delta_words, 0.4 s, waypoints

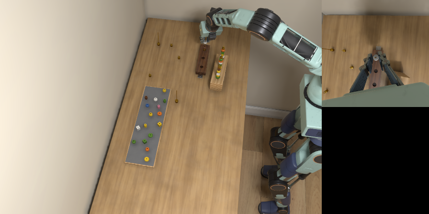R 179 1371 1343, -8 90 42, 99 1 16, 21. Base. Camera 1468, -3 83 56, 100 3 0

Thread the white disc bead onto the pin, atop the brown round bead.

R down 30 near 1 tipaway 0 close 2
